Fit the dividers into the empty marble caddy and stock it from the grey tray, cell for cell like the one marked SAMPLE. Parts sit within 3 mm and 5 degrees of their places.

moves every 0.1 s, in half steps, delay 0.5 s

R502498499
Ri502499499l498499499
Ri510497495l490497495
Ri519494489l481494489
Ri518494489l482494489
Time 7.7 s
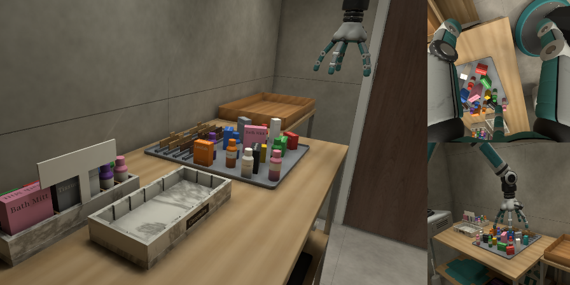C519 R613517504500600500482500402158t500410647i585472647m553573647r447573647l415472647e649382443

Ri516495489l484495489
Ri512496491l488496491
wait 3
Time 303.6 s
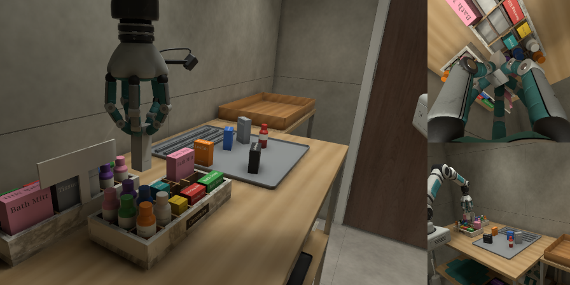C519 R469539379500600500449500414023t500478647i518494646m509515646r490516646l481494646e566443381

R504526501
R502548500502498499500
R502568500505498497500
R502574500
R502568500
R504552501
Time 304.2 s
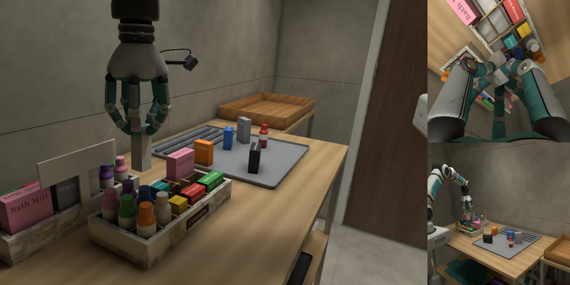C519 R469540379500600500449500414023t500478647i518494646m509515646r490516646l480494646e565444381

R504538501i476505485l524505485
R504522501
R504508501
hold
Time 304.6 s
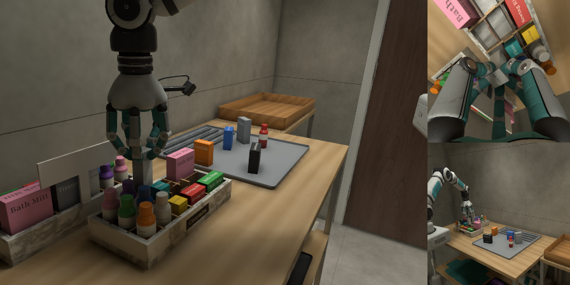C519 R469555378502600503450503414023t500478647i518494646m509515646r490516646l480494646e560451380

hold
Rt500511495i487502494m499492497r501493497l513503494
Rt500501500i499500500m500499500r500499500l501500500
Rt500499500i501500500m501500500r499500500l499500500
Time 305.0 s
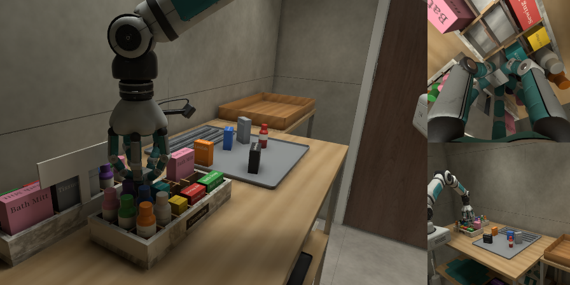C519 R469563378502600503450503414023t500478647i518494646m509515646r490516646l481493646e559454380

Rm501500500r499500500
Rt500500499i500500499l500500499
Rt500500499i501500499m502501499r498501499l500500499
Rt500496499i505498499m504504499r496504499l496498499
Rt500492499i510497500m509509500r492508500l491497500
Rt500491500m509508501r492508501l491497501
Rt500496500m506505501r495505501l495499501
hold
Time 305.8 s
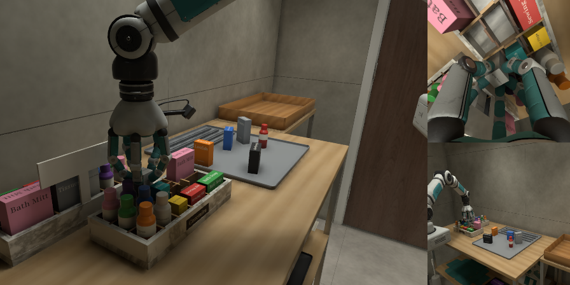C519 R469563378502600503450503414027t500476647i521493647m509517646r490517646l478493647e559454380

Rt500501500
Rt500501500
hold
hold
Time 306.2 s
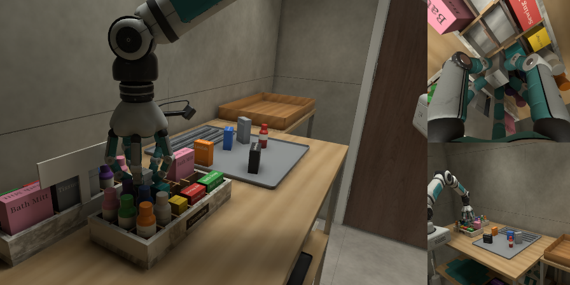C519 R469563378502600503450503414046t500467647i529490646m517525646r483525646l471490647e559454380

hold
Ri499500500
R503498503
R503498505
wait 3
R504482501t500503500i498501500m499498500r501498500l503501500
R504468501t500504499i495502499m497496499r502496499l506502498
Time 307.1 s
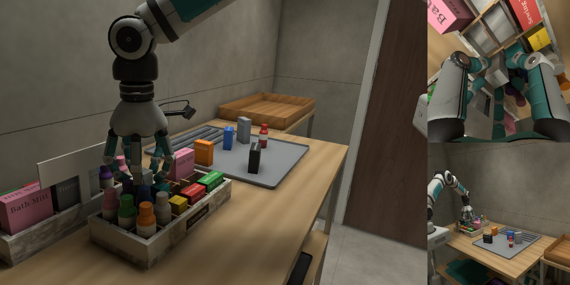C519 R469563379502600503450503414047t500468647i530490647m518526646r482525646l470490647e559454380

R504456501t500501500i499501500m500499500r500499500l502501500
R505454503t500501499i498501499m499499499r501499499l503501499
R522460520500498500500t500500501i501500501m500500501r500500501l499499501
R545472540500494500500
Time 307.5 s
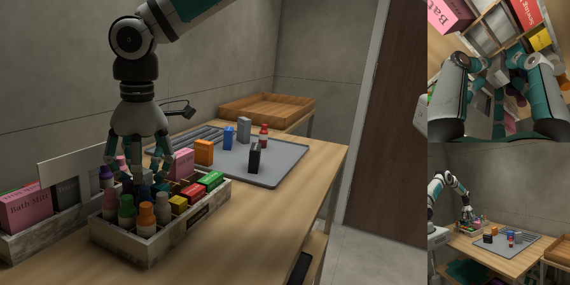C519 R469562379502600503450503414046t500469647i529490647m518525646r482525646l470490647e559453380

R571486563498492500500
R587500580498490500500l499500500
R595506588500488500500
R599506589500486500500
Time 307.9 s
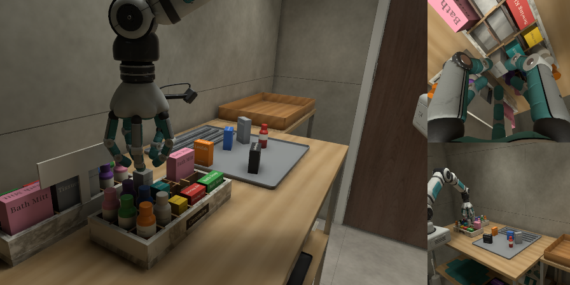C519 R471553380501600503450503413041t500471646i527491646m517523646r483523646l474492646e563447381

R599506589498486500500
R599506589498486500500
R599506591500486500500
R597506589500486500500
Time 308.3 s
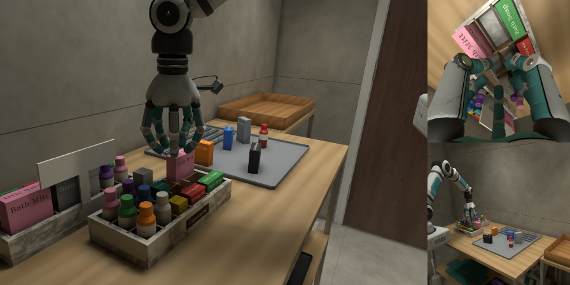C519 R488553397501600502457502410042t500471647i528491647m517523647r483523647l473491647e573435388

R596506586500488500500
R589508580500490500500
R575514569500490500500
R558522554500492498500
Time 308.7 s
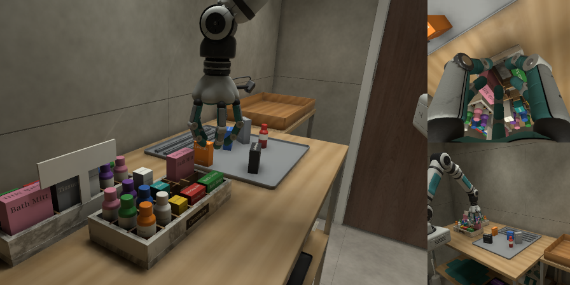C519 R509554416500600501467501406042t500471647i528491647m517523647r483523647l473491647e585426396

R537528534
R518530517
R509520504
hold
